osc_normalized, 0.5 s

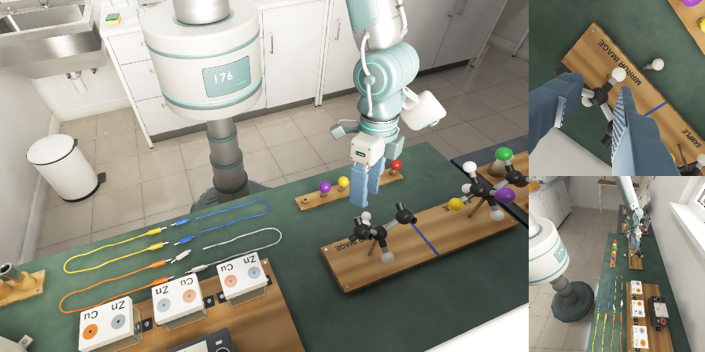R 659 87 198, 16 -1 -99, -34 94 -7, 36. Base. Camera 914 -285 683, -61 31 -73, 49 87 -4

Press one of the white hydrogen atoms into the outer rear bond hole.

[-0.148, 0.117, -0.111, -0.127, 0.045, 0.559, 0.20, 0.000, 0.000, 0.000]
